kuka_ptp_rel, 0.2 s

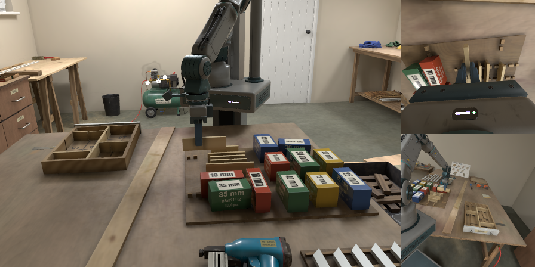R joints -40 53 -35 88 37 51 55, 614 169 120, 0 0 -100, -89 -45 0, 8. Torso joints 587. Base. Camera 1478 576 485, -86 -39 -34, -41 91 -3

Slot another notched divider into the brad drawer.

PTP_REL {A1 4.05, A2 -1.78, A3 0.43, A4 3.48, A5 -0.30, A6 -1.91, A7 -5.15}
GRIP(0.0)
